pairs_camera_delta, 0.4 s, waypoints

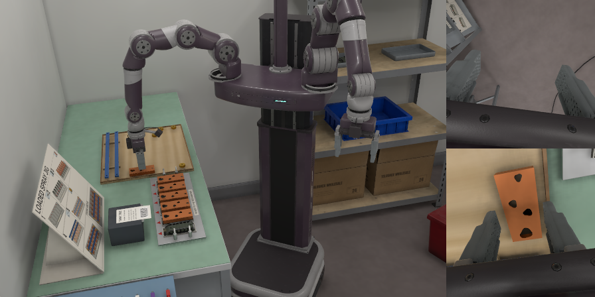R -333 58 1974, 6 87 48, 20 46 -86, 55. L 400 18 1464, 5 88 48, 91 16 -39, 94. Base. Camera 1031, -5 -88 -48

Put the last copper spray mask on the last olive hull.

R: position x=+1 y=+13 z=+7 | L: position x=+0 y=+0 z=+0 rotation rx=-0.1 ry=+0.0 rz=+0.0 | base forward=+0 left=+0 turn_left=+0.0
